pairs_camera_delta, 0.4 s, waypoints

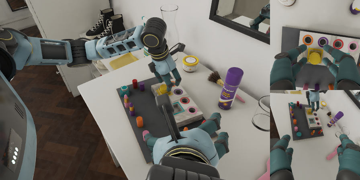R 92 89 360, 24 -4 97, 91 -34 -24, 112, tips 19 -66 131, 19 66 131, -19 66 131, -19 -66 131. L 125 -32 722, 32 60 73, 45 59 -67, 38, tips 19 27 131, 19 -27 131, -19 -28 131, -19 28 131. Camera 572, -10 -72 -69

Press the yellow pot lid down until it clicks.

R: position x=-1 y=+0 z=+0 | L: position x=-1 y=-6 z=-6 rotation rx=+0.0 ry=-0.1 rz=-0.2 grip=-20 thumb thumb_x=+0 thumb_y=-11 thumb_z=+0 index index_x=+0 index_y=+11 index_z=+0 middle middle_x=+0 middle_y=+9 middle_z=+0 ring ring_x=+0 ring_y=-10 ring_z=+0
